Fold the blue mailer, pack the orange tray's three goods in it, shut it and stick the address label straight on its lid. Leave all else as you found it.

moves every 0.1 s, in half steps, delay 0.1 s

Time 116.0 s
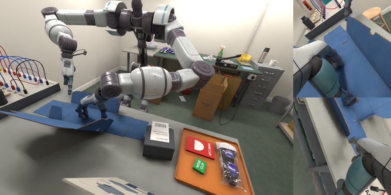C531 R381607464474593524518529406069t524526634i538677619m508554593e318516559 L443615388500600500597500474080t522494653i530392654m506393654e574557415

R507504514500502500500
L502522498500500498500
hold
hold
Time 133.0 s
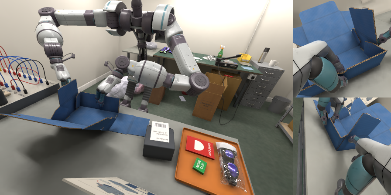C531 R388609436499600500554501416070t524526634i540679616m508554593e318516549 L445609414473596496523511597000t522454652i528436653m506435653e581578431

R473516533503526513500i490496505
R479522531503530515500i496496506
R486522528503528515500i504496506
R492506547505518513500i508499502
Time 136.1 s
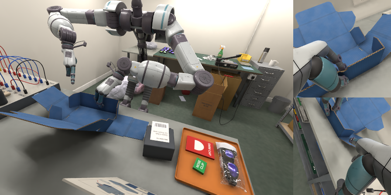C531 R385595465485598513527517405070t524526634i538680616m508554593e319511572 L445608411473596500537511592000t525454652i535436653m506437654e586573430

R507500507e502504498 L498500498502506502500
R504500503502502500500e498502498
Lt498474489i494517491m501507496
L500502500500500500500
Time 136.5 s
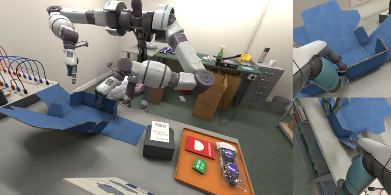C531 R386595466485598514526517405070t524526634i538680616m508554593e319512572 L445608411472596501539511591000t524454652i535437653m506436654e587572430

R500500500
hold
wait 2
B500501499
B500503497
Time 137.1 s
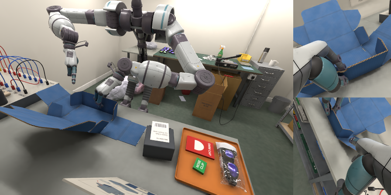C531 R386595466485598514526518405070t524526634i538680616m508554593e319512572 L445608411473596500539511591000t524454652i533437653m507436654e587572430

B501506494
L500500500 B501510490
B501513486
B501517483
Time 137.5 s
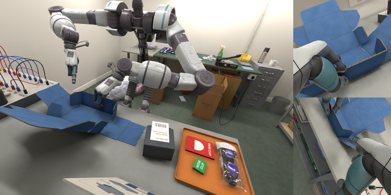C531 R387595467485598515523518404070t524526634i538680616m508554593e323512575 L444608411473596501541511590000t524454652i533436653m507436653e587573426

B502520480
Li496519490m500506497 B503522477
B503525474
B503528472
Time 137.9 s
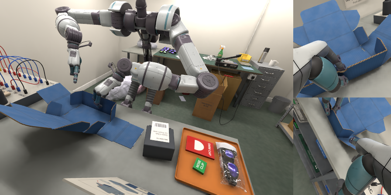C531 R390595470486598515517518403070t524526634i538680616m508554593e331512580 L444608410473596503546511588000t523454652i530436653m507436653e587573418

Lt501474490i500517492m500507497 B503530470
B503532467
B504534465
Lt500473489i494519490 B504536463
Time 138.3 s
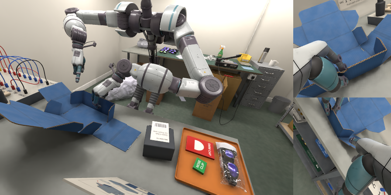C531 R395595474488598516508518402070t524526634i538680616m508554593e345512589 L443608409473596505554511583000t524454653i535437653m506436654e586573405

B504537462
B504538461
B505539460
B505539459
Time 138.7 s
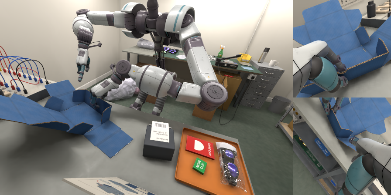C531 R402595479490598518496518402070t524526634i538680616m508554593e370512600 L441608408474596509565511575000t522455653i532438652m506436654e582573383

B505540459
B504540460
B504539460
B504538460
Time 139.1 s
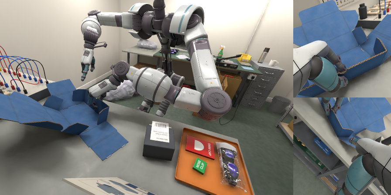C531 R409595482492598519484518403070t524526634i538680616m508554593e392512607 L439608408475596512573511567000t522455653i532437653m506436654e576573366

B505537461
B504536463
Lt503472489i497518491 B504535465
B504533466
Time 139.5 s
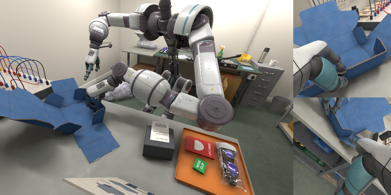C531 R415595484494598520474518405070t524526634i538680616m508554593e408512610 L438608407476596514580511560000t522455653i532437653m506436654e570573354

B503531468
Li499516492 B503529470
B503527473
Li501515493 B502524476
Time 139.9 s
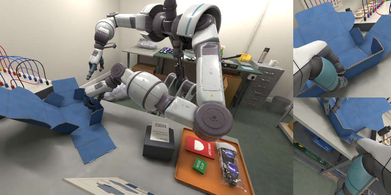C531 R421595486496598520464518408070t524526634i538680616m508554593e430512611 L436608407478596517585511551000t520454653i526437652m506437653e562573339

Li503512494 B502520479
B502517482
Li501517492 B501515485
B501512489
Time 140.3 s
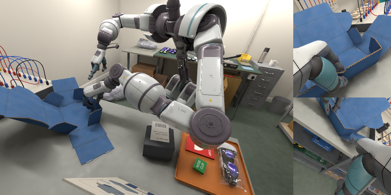C531 R424595487497598520460518410070t524526634i538680616m508554593e438512611 L435608407479596518588511547000t521454653i528435653m506437653e558573333

B501508492
Li495521489 B500504495
hold
R499500504498500500500
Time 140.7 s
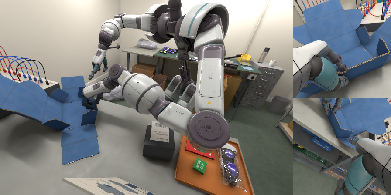C531 R426595487498598521458518411070t524526634i538680616m508554593e444512611 L435608407479596518589511545000t523454653i532437652m506435654e555573330

R500500502 Li498517492m501508496
hold
hold
hold
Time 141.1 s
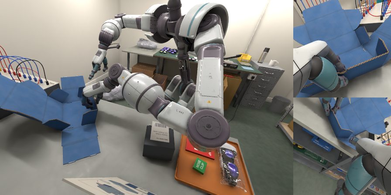C531 R426595487498598520458517411070t524526634i538680616m508554593e444512612 L435608407479596518589511544000t522454653i531437653m507435654e555572330

hold
hold
hold
Re504510503
hold
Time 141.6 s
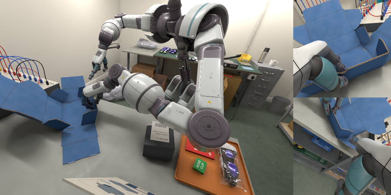C531 R426595487498598520458517411070t524526634i538680616m508554593e444512612 L435608407479596518589511544000t522454653i531437653m507435654e555572330

hold
Re504510503
L500500500t504473488
Re504516501
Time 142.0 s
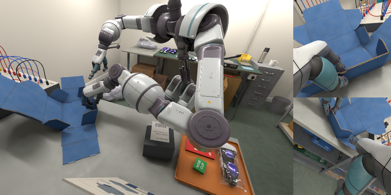C531 R426595487498598520458517411070t524526634i538680616m508554593e445514612 L435608407479596518589511544000t522454653i531437653m507435654e555572330

hold
hold
Re505512505
hold
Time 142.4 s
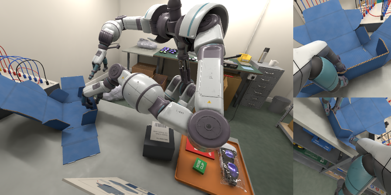C531 R426595487498598520458517411070t524526634i538680616m508554593e445516613 L435608407479596518589511544000t523454652i531437653m507435654e555572330

Re504516501
hold
Re504514501
hold
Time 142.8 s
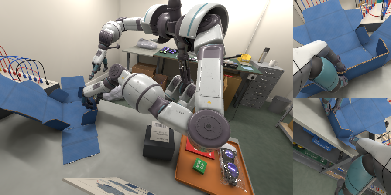C531 R426595487498598520458517411070t524526634i538680616m508554593e446519613 L435608407479596518589511544000t523454652i531437653m507435654e555572330

Re504514501
hold
Re504516501
hold
